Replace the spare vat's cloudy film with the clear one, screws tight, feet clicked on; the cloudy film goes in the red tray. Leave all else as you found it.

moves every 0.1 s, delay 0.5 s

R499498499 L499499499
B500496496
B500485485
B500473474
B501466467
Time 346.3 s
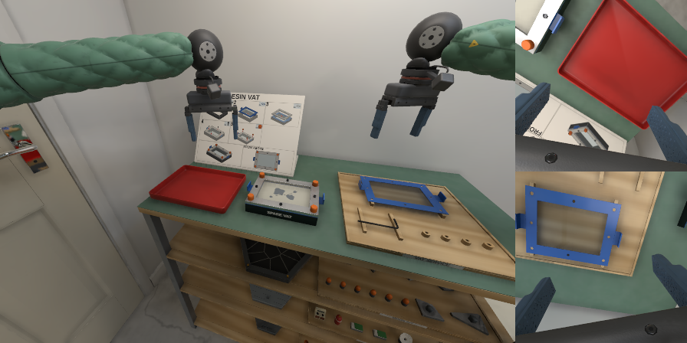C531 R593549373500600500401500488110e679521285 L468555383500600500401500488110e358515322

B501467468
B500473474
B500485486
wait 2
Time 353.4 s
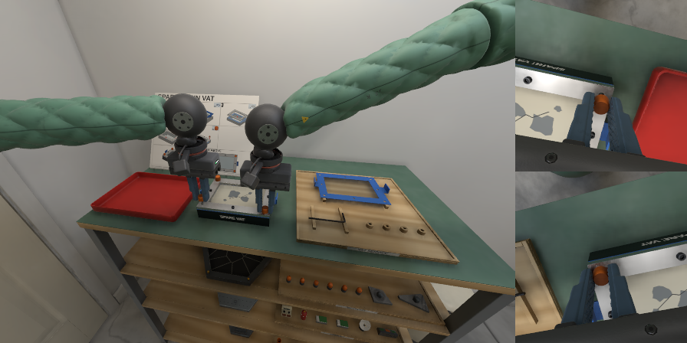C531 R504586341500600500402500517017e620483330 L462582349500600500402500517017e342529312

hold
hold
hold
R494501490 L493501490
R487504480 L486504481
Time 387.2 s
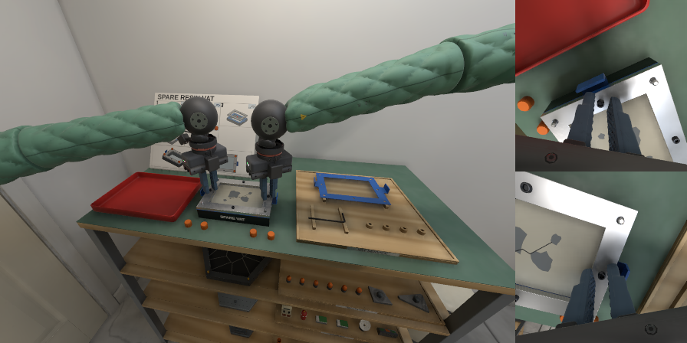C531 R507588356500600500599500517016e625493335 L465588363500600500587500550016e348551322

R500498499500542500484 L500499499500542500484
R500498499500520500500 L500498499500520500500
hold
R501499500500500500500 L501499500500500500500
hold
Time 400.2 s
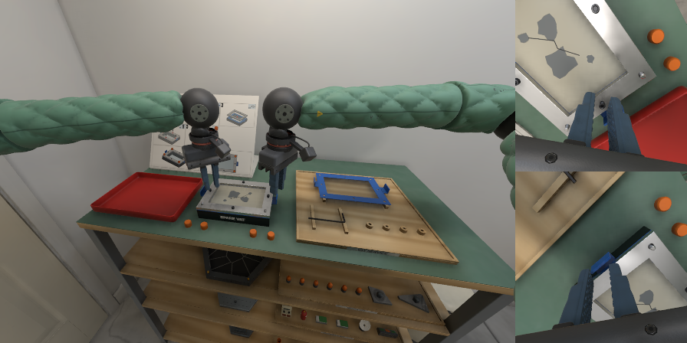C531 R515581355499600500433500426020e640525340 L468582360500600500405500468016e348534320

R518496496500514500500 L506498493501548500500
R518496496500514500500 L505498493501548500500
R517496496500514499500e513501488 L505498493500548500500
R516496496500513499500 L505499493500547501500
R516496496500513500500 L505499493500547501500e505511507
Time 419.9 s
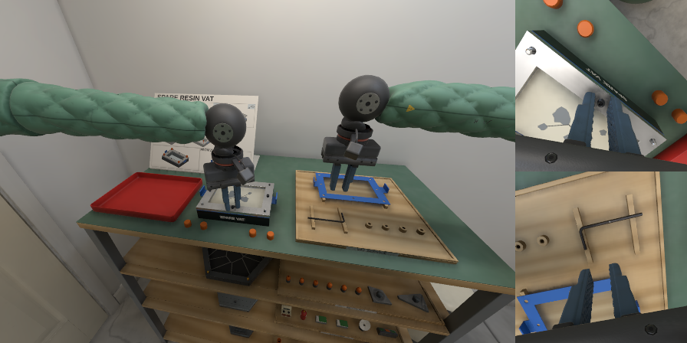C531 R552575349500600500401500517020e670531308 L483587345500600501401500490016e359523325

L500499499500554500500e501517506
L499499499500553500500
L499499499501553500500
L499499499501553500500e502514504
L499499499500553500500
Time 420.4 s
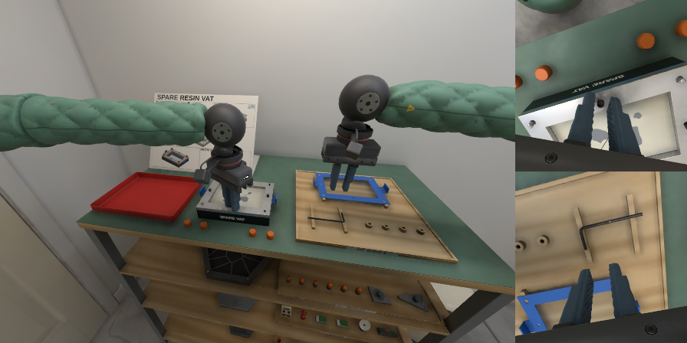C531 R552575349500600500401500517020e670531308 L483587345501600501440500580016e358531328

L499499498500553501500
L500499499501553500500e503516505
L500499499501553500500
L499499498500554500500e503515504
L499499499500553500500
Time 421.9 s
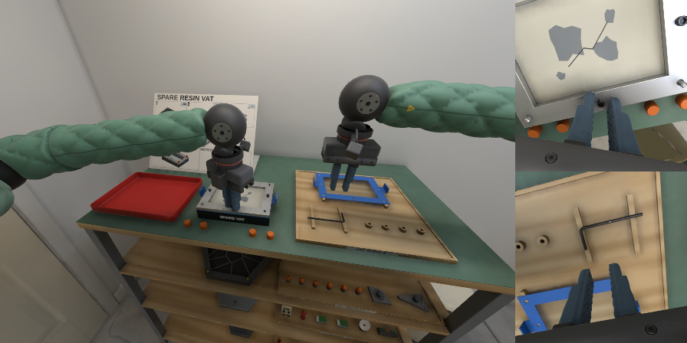C531 R552575349500600500401500517020e670531308 L483587345500600500567500426016e359551332

L499499499500476500500
L499499499500453500500e500492499
L499499499500447500500
L499499499500446500500e499490498
L499499499500447500500
L499499499500445500500e499490498
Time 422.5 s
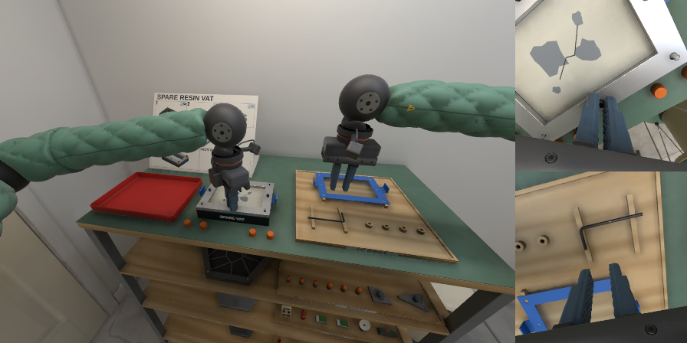C531 R552575349500600500401500517020e670531308 L483587344500600500558500419007e359551332

L499499499500446500500
L499499499500447500500
L499499499500447500500e501489498
L499499499500446500500
L499499499500445500500
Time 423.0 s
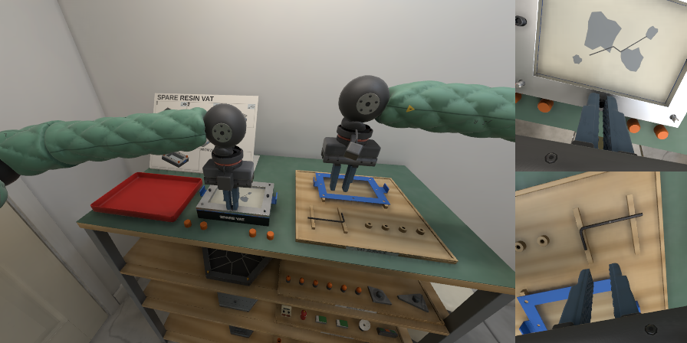C531 R552575349500600500401500517020e670531308 L483588345500600500600500507007e358545331

L499499499500447500500e501489498
L499499499500447500500
L499499499500446500500e501488498
L499499499500446500500
L499499499500447500500e502488498
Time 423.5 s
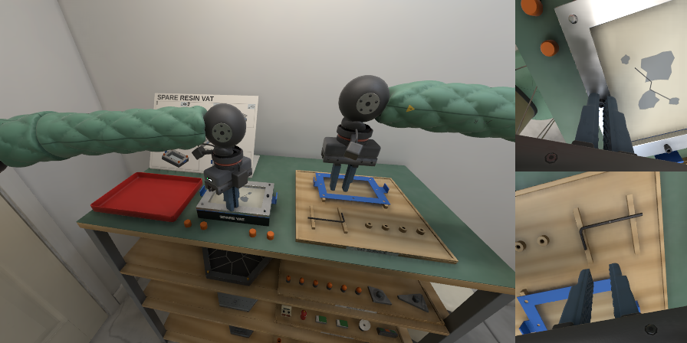C531 R552575349500600500401500517020e670531309 L483588345501600500546500589007e358538329

L499499499500447500500
L499499499500446500500e502486497
L499499499500446500500
L499499499500445500500
L499499499500445500500e502487497
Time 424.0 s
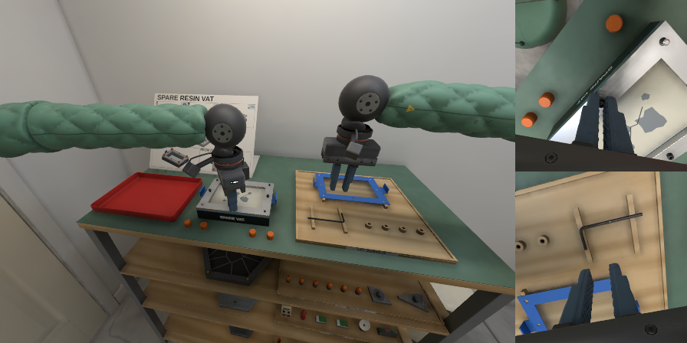C531 R552575349500600500401500517020e670531309 L483588345500600501449500586007e358530328

L499499499500444500500
L499499498500443500500
L499499498500443500500e504483496
L499499498500445500500
L499499499500449500510
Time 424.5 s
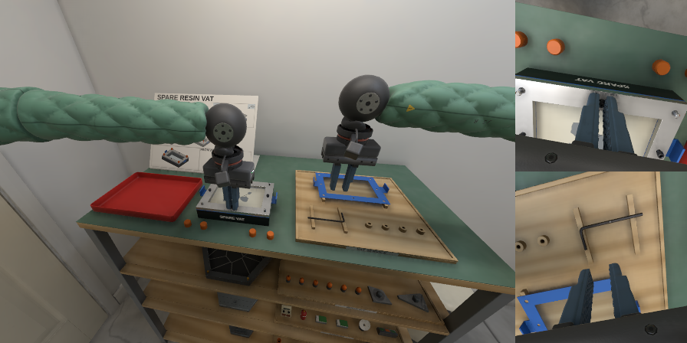C531 R552575349500600500401500517020e670531309 L483587345500600500400500501007e359521325

L499499499500470500509
hold
hold
L500498499500505500500
L500498498500525500500e500509505
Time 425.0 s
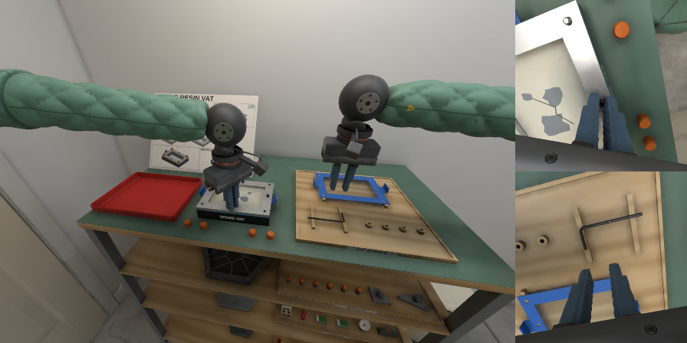C531 R552575349500600500401500517020e670531309 L483587345500600500450500414007e360512322

L500499498501546500500
L499499499501556500500e497521508
L499499499500557500500
L499499499500556500500e499520507
L499500499500555500500
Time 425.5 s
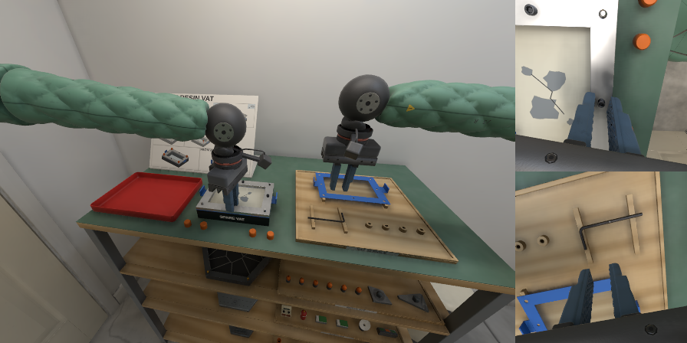C531 R552575349500600500401500517020e670531308 L483587345500600500458500409016e360513322

L499499499500555500500e499519506
L500499499500556500500
L500498499500553500500
L499499499500553500500e501518506
L499500499501554500500
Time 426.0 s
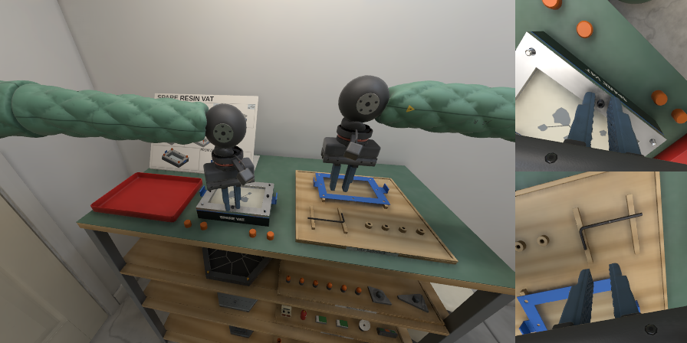C531 R552575349500600500401500517020e670531308 L483587344500600500401500489016e359522325

L499499499501554500500e501516505
L499499499500553500500
L499498499500553500500e502516505
L499499499500553500500
L500499499501554500500e501513504
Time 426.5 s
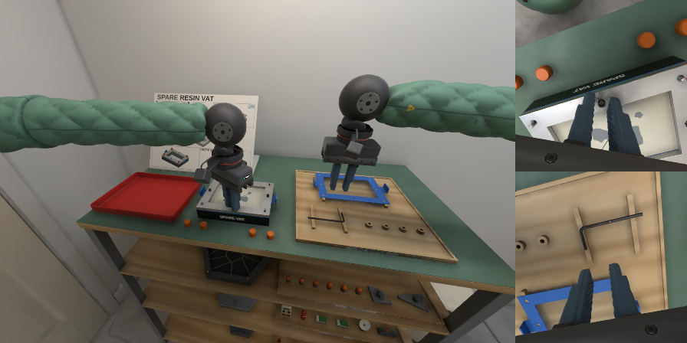C531 R552575349500600500401500517020e670531308 L483587345500600500440500580016e358531328

L500500498501554500500
L499499498500553500500
L499499499500554500500e502516504
L499499499500554500500
L499498499501553500500
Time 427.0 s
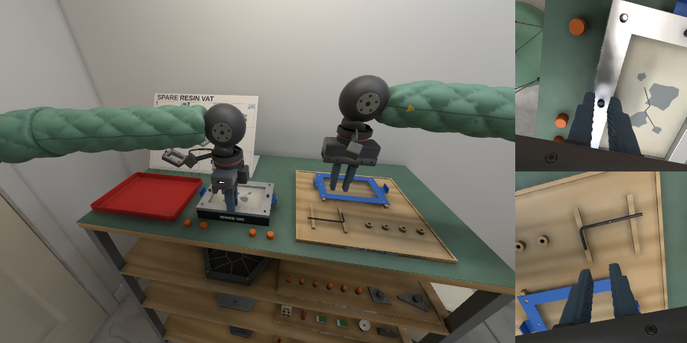C531 R552575349500600500401500517020e670531308 L483587345501600500537500593016e358539329

L499499499501554500500e501514503
L500499499500553500500
L500499499500553500500
L499499499500555500500e502514503
L499499499500548500484
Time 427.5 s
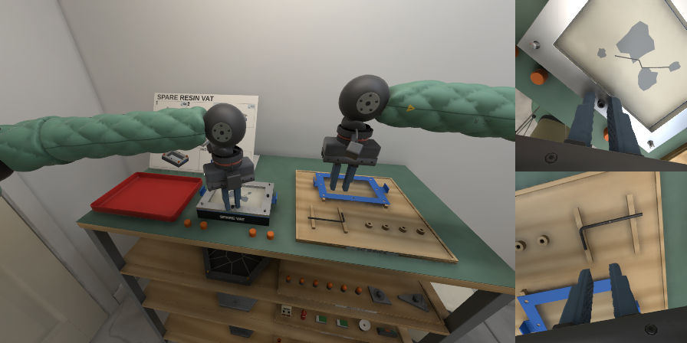C531 R552575349500600500401500517020e670531308 L483587344500600500598500517016e358546331

L499499498500530500500
hold
hold
hold
hold
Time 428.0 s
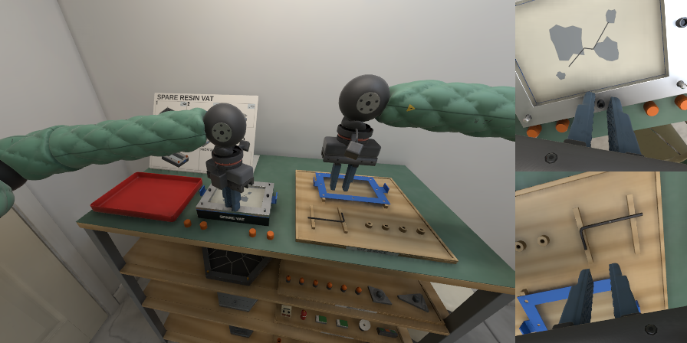C531 R552575349500600500401500517020e670531308 L483587345500600500567500426016e359552332

L499499499500476500500
L499499499500453500500e498490498
L499499499500446500500
L499499499500446500500
L499499499500446500500e501492499
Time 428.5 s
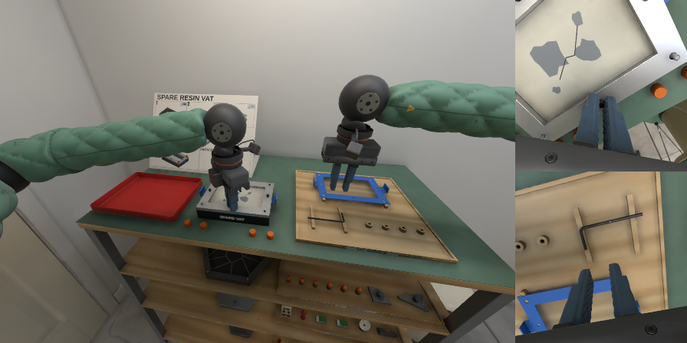C531 R552575349500600500401500517020e670531308 L483588344500600500554500416007e359552332

L499499499500446500500
L499499499500446500500e500489498
L499499499500445500500
L499499499500446500500
L499499499500446500500e501489498
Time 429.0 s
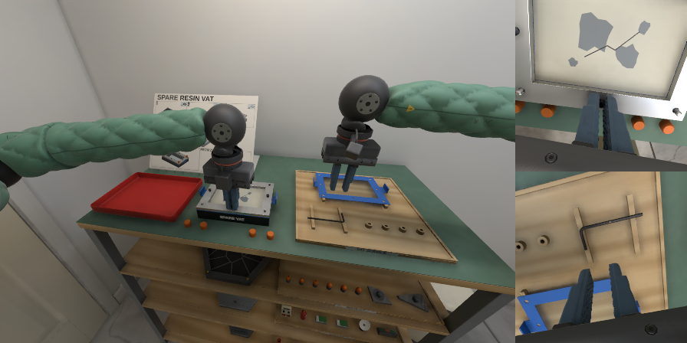C531 R552575349500600500401500517020e670531308 L483588345500600500600500496007e359546331

L499499499500446500500
L499499499500447500500
L499499499500446500500e501488498
L499499499500446500500
L499499499500446500500
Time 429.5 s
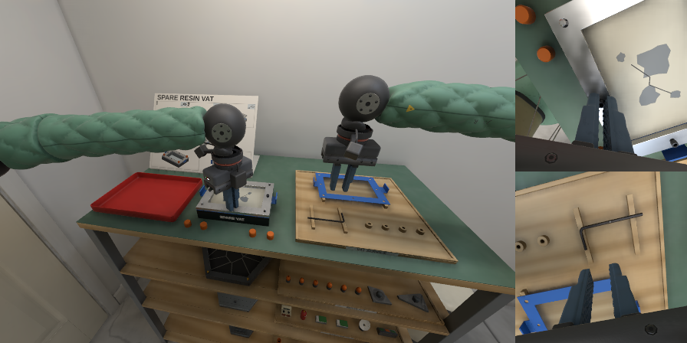C531 R552575349500600500401500517020e670531308 L483587345501600500555499583007e358539330

L499499499500447500500e501488498
L499499499500447500500
L499499499500447500500e501486497
L499499499500447499500
L499499499500446500500
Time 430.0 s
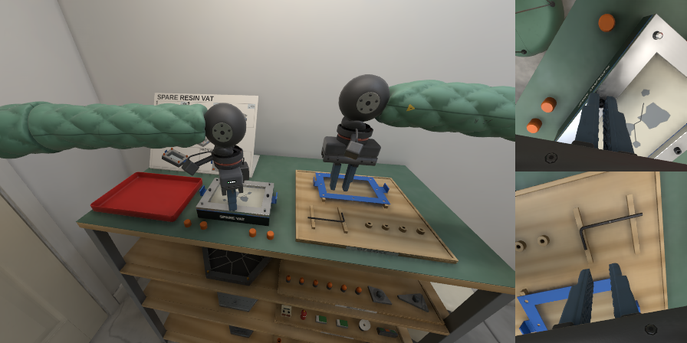C531 R552575349500600500401500517020e670531309 L483587345500600501457500591007e358532328

L499499499500446500500e503487498
L499499499500444500500
L500499498500444499500e503485496
L500499498500443499500
L499499499500444500500
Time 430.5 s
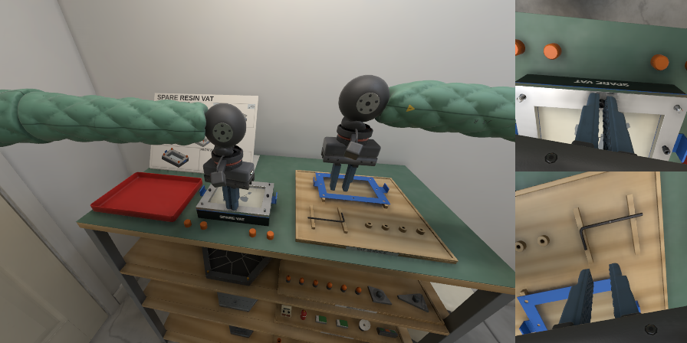C531 R552575349500600500401500517020e670531309 L483587345500600500401500512007e359524326

L499498499500450500500e505486497
L500497499500470500500
L500496499
L499497499
hold
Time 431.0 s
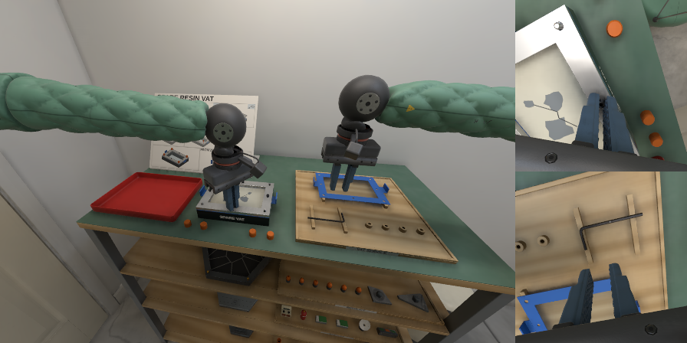C531 R552575349500600500401500517020e670531309 L483587345500600500442500418007e360514323

hold
hold
L499501499
L499502499500500500510
L499501499500500500509
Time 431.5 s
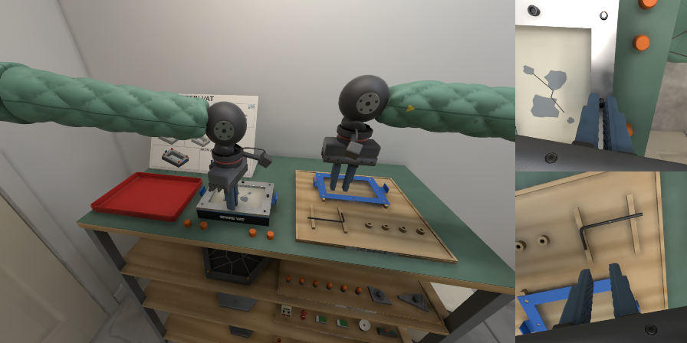C531 R552575349500600500401500517020e670531308 L483587345500600500466500406007e361511322

hold
hold
L499498499
L499494499
L499490499500502500500
L500490500500514500500
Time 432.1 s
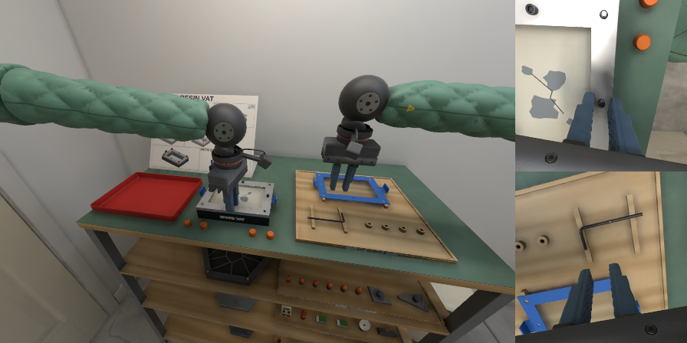C531 R552575349500600500401500517020e670531308 L483587345500600500465500406016e361511322

L500492502500529500500
L500493505500539499500e500514506
L500494507500544499500e500515507
L501495508501547500500e502517509
L501497508501548500500e503519510
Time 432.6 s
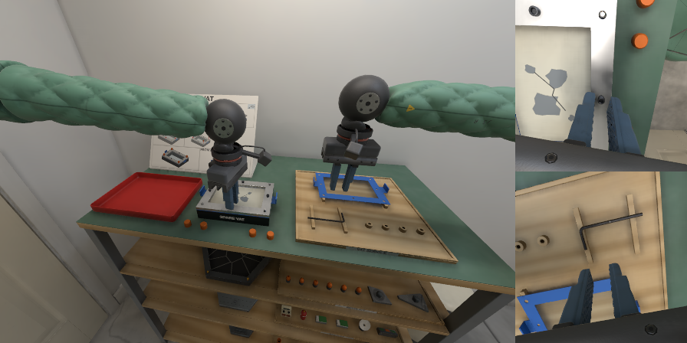C531 R552575349500600500401500517020e670531309 L483585345500600500457500410016e360511322

L501497509500548500500e503519510
L501498509500547500500e503519510
L501498508500548500500e503518509
L501498508501548500500e504518509
L501498509501548500500e504518509
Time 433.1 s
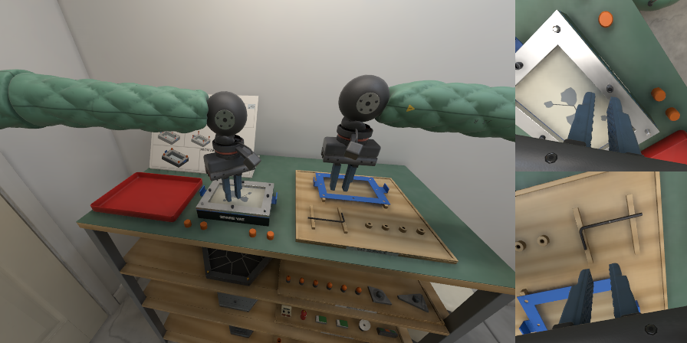C531 R552575349500600500401500517020e670531308 L484582349500600500405500470016e360518325

L501499509500547500500e503516508
L500499509500547500500
L500498509500547500500
L501498509501547500500
L501499509501548500500e505514507
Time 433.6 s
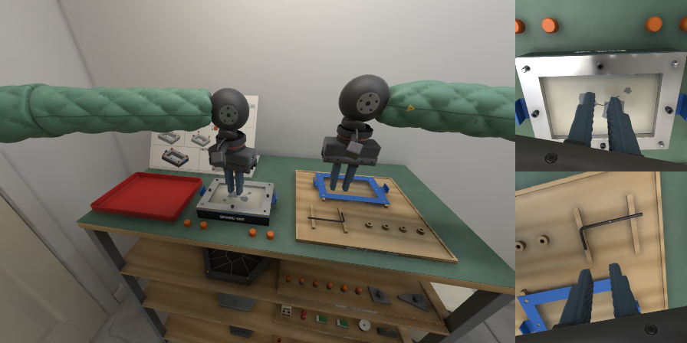C531 R552575349500600500401500517020e670531308 L485582354500600500418500557016e361527329

L501499508500547500500e506513507
L501498508500547500500e506514507
L501498509501547500500e506514507
L501498509501547500500e506514507
L501499509500548500500e506515507
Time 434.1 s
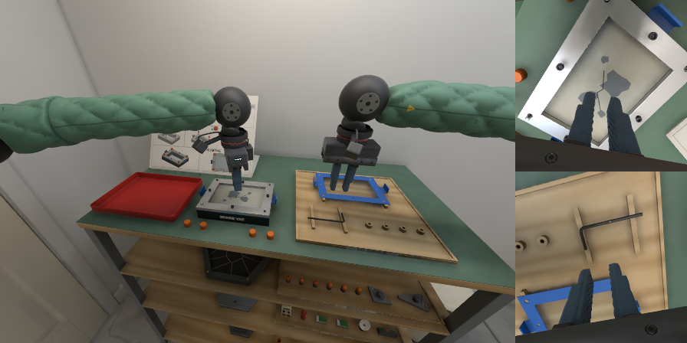C531 R552575349500600500401500517020e670531308 L485582360500600500493500600016e363535332

L501499509500548500500e505514506
L500499508501547500500e505511505
L501498508501547500500
L501498508500547500500
L501499509500547500500
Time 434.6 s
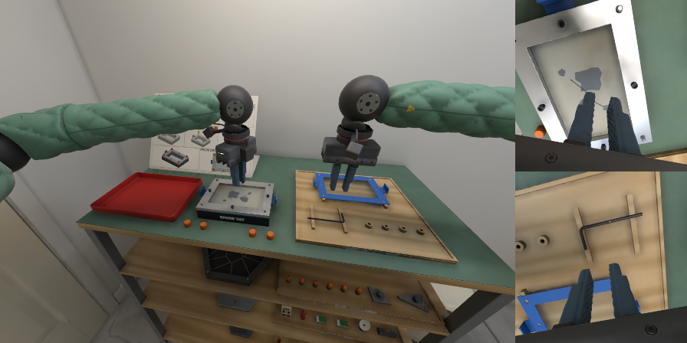C531 R552575349500600500401500517020e670531308 L486581365500600500574500567016e365541335

L501499509501547500500e506510505
L501498508501545500500e505507504
L500498507500540500500e505508504
L500498505500531500500
L500499502500517500500
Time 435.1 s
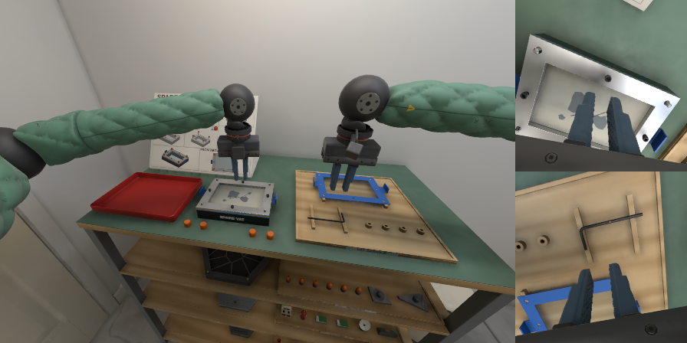C531 R552575349500600500401500517020e670531308 L487581371500600500599500484016e367547337

hold
hold
L499498499
hold
hold
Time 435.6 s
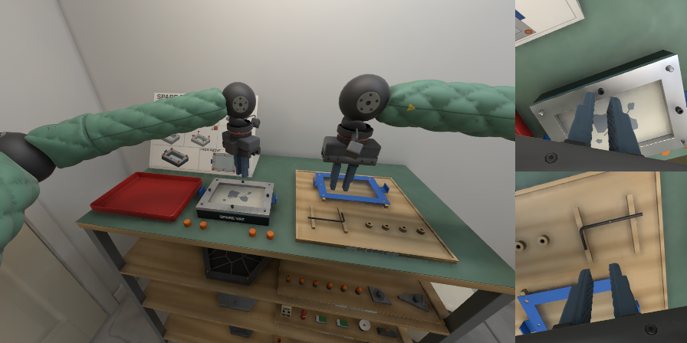C531 R552575348500600500401500517020e670530308 L488581374500600500570500428016e369549338

hold
hold
L499498499
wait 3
L499508499
L499516499
L499515499
L499510498500500500484
L500504498
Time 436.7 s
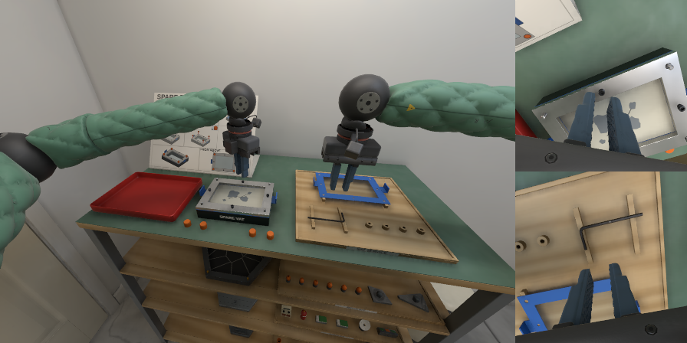C531 R552575348500600500401500517020e670530308 L488581374500600500570500428016e369549338

hold
hold
L499498499500496499500
L499498499500478499500e500499500
L499498499500458500500
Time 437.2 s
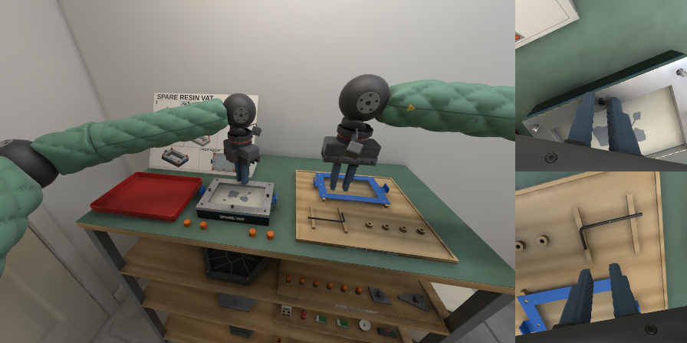C531 R552575348500600500401500517020e670530308 L488587374500600500570500428012e369553338

L499498499500449500500
L499498499500446500500e501494500
L499498499500446500500
L499498499500445500500
L498498499500446500500e502492500
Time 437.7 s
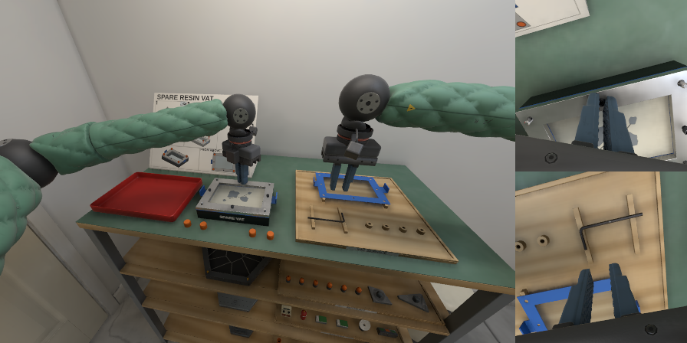C531 R552575348500600500401500517020e670531308 L488588374500600500589500454007e368552338

L498498499500447500500
L498498499500447500500
L499498499500447500500e503495501
L499498499500447500500
L499498499499446500500e502492500
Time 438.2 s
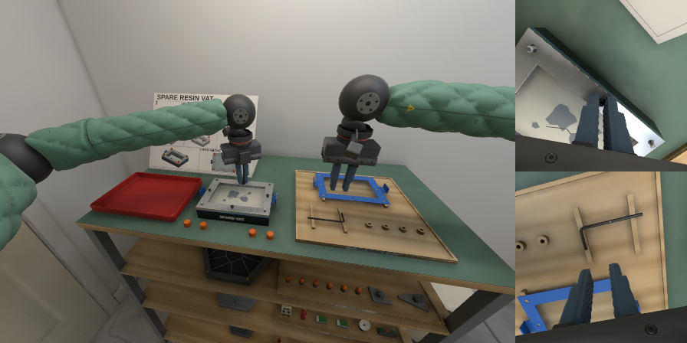C531 R552575348500600500401500517020e670530308 L488588374501600500585499553007e368548337

L498498499499446500500
L498498499500446500500
L499498498500447500500e502492500
L499498498500446500500
L499498498499447500500e503491500
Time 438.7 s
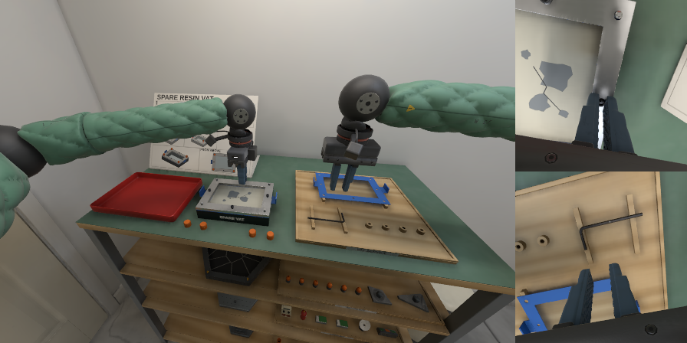C531 R552575348500600500401500517020e670530308 L488588374501600500501500600007e367543337

L499498498499446500500
L499498498500446500500
L499498498500446500500e503491500
L499498498499448500500
L500498498499447500500e504491500
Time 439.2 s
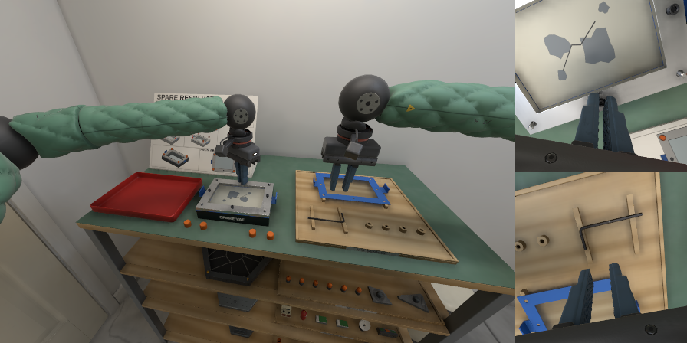C531 R552575348500600500401500517020e670530308 L488588374501600500415500553007e367537335

L500498498500446500500
L500498498500446500500e503489499
L500498498500445500500
L500498498500448500510
L500498499500464499509
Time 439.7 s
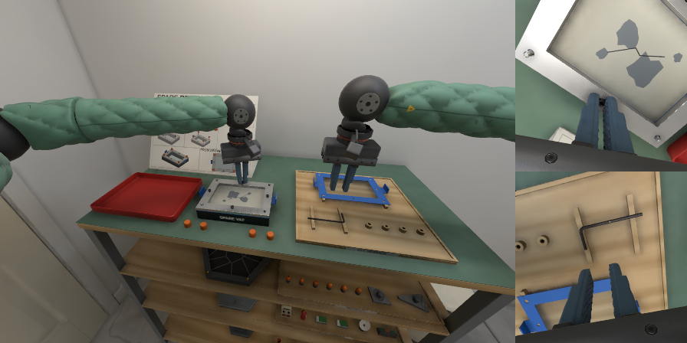C531 R552575348500600500401500517020e670531308 L488588375500600500411500455007e368531334

L500498499500484499500
hold
L499499499500501500500
L499499499500517500500e503504503
L499498499500540500500
